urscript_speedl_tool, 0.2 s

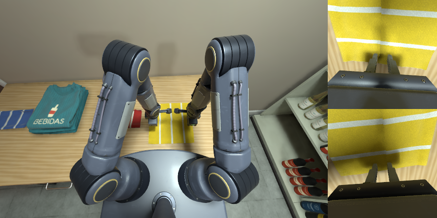R 153 755 347, 0 99 13, 0 -13 99, 26. L -59 755 345, 0 99 12, 0 12 -99, 26. Base. Head 0 60. Camera 1592, 0 87 49, 100 0 0

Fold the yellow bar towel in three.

speedl(in_tool([0.000, -0.028, -0.078, 0.24, 0.00, 0.00]), a=5) # right
rq_move(179) # right
speedl(in_tool([0.002, 0.028, -0.078, -0.23, 0.00, -0.01]), a=5) # left
rq_move(179) # left
set_base([0.000, 0.000, 0.00])
set_head([0.00, 0.00])
